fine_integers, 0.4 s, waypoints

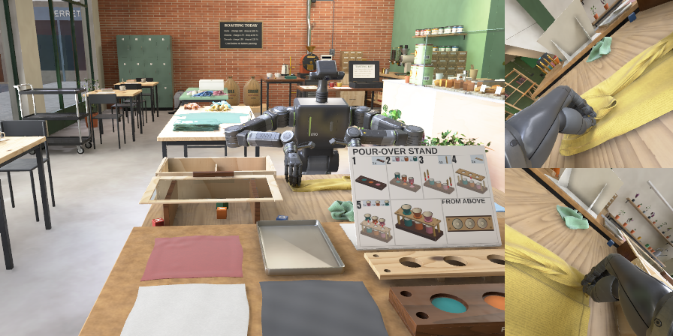R 584 -189 829, 26 2 -97, 97 4 26, 0, tips 14 43 124, 22 52 126, 2 50 127, -12 47 122, -27 49 109. L 500 94 831, 27 1 -96, -96 -5 -27, 0, tips 14 -41 125, 21 -52 126, 3 -49 126, -12 -47 122, -27 -49 110. Base. Camera 2424 -431 1391, -97 2 -26, 2 100 0
58399,-18899,82902,20439,21343,2860,0,1392,4322,12397,2185,5187,12599,160,4965,12652,-1243,4727,12174,-2729,4914,10934,49950,9417,83073,-21234,20253,-2751,0,1439,-4055,12489,2146,-5209,12608,269,-4873,12564,-1238,-4700,12176,-2709,-4913,10957,0,0,0

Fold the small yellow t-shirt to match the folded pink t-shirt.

58422,-18937,82900,20441,21339,2864,1983,1475,2443,12477,2058,6949,12701,247,6648,12640,-1457,6969,12381,-2795,7047,10928,49960,9360,83065,-21275,20297,-2667,2080,1460,-2401,12472,2124,-6881,12629,547,-6918,12503,-1255,-6587,12188,-2800,-7184,10974,-6,-4,0
